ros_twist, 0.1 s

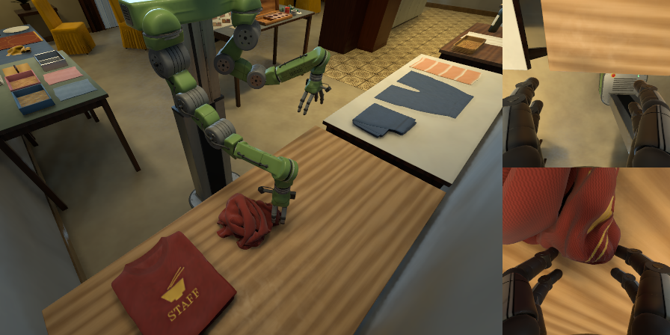R 614 -138 849, -1 0 -100, -58 81 0, 75, tips 18 -46 147, 18 45 147, -18 45 147, -18 -45 147. L 346 402 999, 0 0 -100, 0 -100 0, 126, tips 18 74 147, 18 -74 147, -18 -74 147, -18 74 147. Base. Camera 958 -608 1694, -52 48 -71, 69 72 -2

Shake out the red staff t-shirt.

right_twist: {linear: {x: -0.009, y: 0.001, z: -0.077}, angular: {x: 0.00, y: 0.00, z: 0.00}}
right_gripper: {position: 0.076}
right_thumb: {thumb_x: 0.000, thumb_y: 0.000, thumb_z: 0.000}
right_index: {index_x: 0.000, index_y: 0.000, index_z: 0.000}
right_middle: {middle_x: 0.000, middle_y: 0.000, middle_z: 0.000}
right_ring: {ring_x: 0.000, ring_y: 0.000, ring_z: 0.000}
left_twist: {linear: {x: 0.000, y: 0.000, z: 0.000}, angular: {x: 0.00, y: 0.00, z: 0.00}}
left_gripper: {position: 0.126}
left_thumb: {thumb_x: 0.000, thumb_y: 0.000, thumb_z: 0.000}
left_index: {index_x: 0.000, index_y: 0.000, index_z: 0.000}
left_middle: {middle_x: 0.000, middle_y: 0.000, middle_z: 0.000}
left_ring: {ring_x: 0.000, ring_y: 0.000, ring_z: 0.000}
cmd_vel: {linear: {x: 0.000, y: 0.000}, angular: {z: 0.00}}
